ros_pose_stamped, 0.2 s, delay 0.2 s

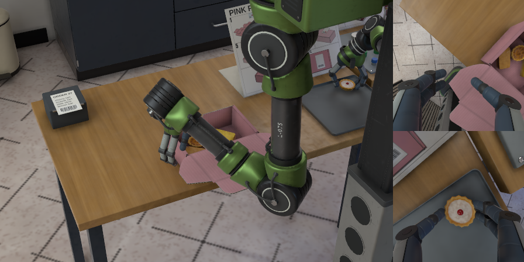R 588 -409 821, 9 -6 -99, -51 -86 1, 49, tips 0 -32 145, 12 33 147, -12 36 146. L 362 329 960, 6 4 -100, 57 -82 0, 45, tips 0 32 145, 12 -30 146, -12 -30 146. Base. Camera -792 810 2009, 71 -33 -62, -43 -90 -1
right_pose: {position: {x: 0.5882, y: -0.4089, z: 0.8212}, orientation: {x: 0.963, y: -0.264, z: 0.050, w: 0.017}}
right_gripper: {position: 0.0495}
right_thumb: {thumb_x: 0.0000, thumb_y: -0.0321, thumb_z: 0.1450}
right_index: {index_x: 0.0115, index_y: 0.0332, index_z: 0.1467}
right_middle: {middle_x: -0.0115, middle_y: 0.0356, middle_z: 0.1458}
left_pose: {position: {x: 0.3620, y: 0.3286, z: 0.9597}, orientation: {x: -0.953, y: -0.300, z: -0.033, w: 0.012}}
left_gripper: {position: 0.0448}
left_thumb: {thumb_x: 0.0000, thumb_y: 0.0317, thumb_z: 0.1450}
left_index: {index_x: 0.0115, index_y: -0.0303, index_z: 0.1464}
left_middle: {middle_x: -0.0115, middle_y: -0.0301, middle_z: 0.1464}
base: {forward: 0.0000, left: 0.0000, turn_left: 0.000}

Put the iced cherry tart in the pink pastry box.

right_pose: {position: {x: 0.5883, y: -0.4072, z: 0.8475}, orientation: {x: 0.963, y: -0.264, z: 0.050, w: 0.014}}
right_gripper: {position: 0.0329}
right_thumb: {thumb_x: 0.0000, thumb_y: -0.0270, thumb_z: 0.1440}
right_index: {index_x: 0.0115, index_y: 0.0267, index_z: 0.1458}
right_middle: {middle_x: -0.0115, middle_y: 0.0316, middle_z: 0.1459}
left_pose: {position: {x: 0.3624, y: 0.3284, z: 0.9597}, orientation: {x: -0.953, y: -0.300, z: -0.033, w: 0.012}}
left_gripper: {position: 0.0449}
left_thumb: {thumb_x: 0.0000, thumb_y: 0.0318, thumb_z: 0.1450}
left_index: {index_x: 0.0115, index_y: -0.0302, index_z: 0.1464}
left_middle: {middle_x: -0.0115, middle_y: -0.0300, middle_z: 0.1463}
